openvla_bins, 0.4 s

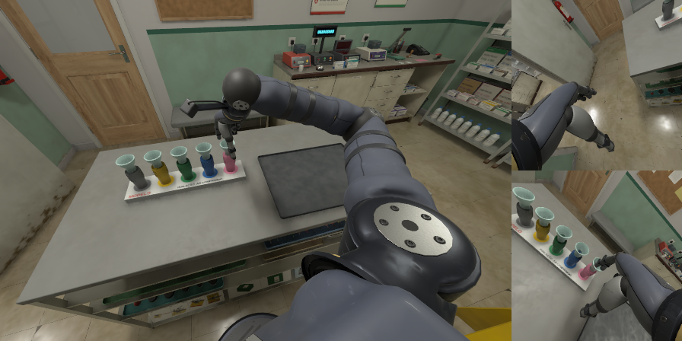R -86 -78 540, -1 71 71, -43 -64 64, 91, tips 15 -6 125, 24 100 125, 7 100 126, -10 40 65, -22 39 60. L -578 332 71, 0 71 70, 65 53 -54, 96, tips 15 12 123, 21 -106 124, 4 -106 125, -13 -107 122, -28 -104 102. Base. Head -41 45. Camera 581, 0 -71 -70

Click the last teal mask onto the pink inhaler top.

129 131 126 128 128 128 241 128 128 128 128 128 128 128 128 128 128 128 128 128 128 128 128 128 128 128 128 128 255 128 128 128 128 128 128 128 128 128 128 128 128 128 128 128 128 128 128 128 128
